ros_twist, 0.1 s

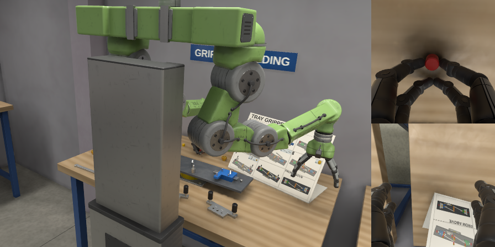R 425 -401 1010, 0 0 -100, -9 100 0, 126, tips 18 -74 147, 18 74 147, -18 74 147, -18 -74 147. L 649 213 870, 0 0 -100, -1 -100 0, 19, tips 18 16 147, 18 -20 147, -18 -6 147, -18 8 147. Base. Camera -681 -517 1534, 80 50 -32, 54 -84 4

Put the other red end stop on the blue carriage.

right_twist: {linear: {x: 0.000, y: 0.000, z: 0.000}, angular: {x: 0.00, y: 0.00, z: 0.00}}
right_gripper: {position: 0.126}
right_thumb: {thumb_x: 0.000, thumb_y: 0.000, thumb_z: 0.000}
right_index: {index_x: 0.000, index_y: 0.000, index_z: 0.000}
right_middle: {middle_x: 0.000, middle_y: 0.000, middle_z: 0.000}
right_ring: {ring_x: 0.000, ring_y: 0.000, ring_z: 0.000}
left_twist: {linear: {x: 0.005, y: 0.005, z: 0.009}, angular: {x: 0.00, y: 0.00, z: 0.00}}
left_gripper: {position: 0.002}
left_thumb: {thumb_x: 0.000, thumb_y: -0.021, thumb_z: -0.009}
left_index: {index_x: 0.000, index_y: 0.022, index_z: -0.010}
left_middle: {middle_x: 0.000, middle_y: 0.030, middle_z: -0.019}
left_ring: {ring_x: 0.000, ring_y: -0.024, ring_z: -0.019}
cmd_vel: {linear: {x: 0.000, y: 0.000}, angular: {z: 0.00}}
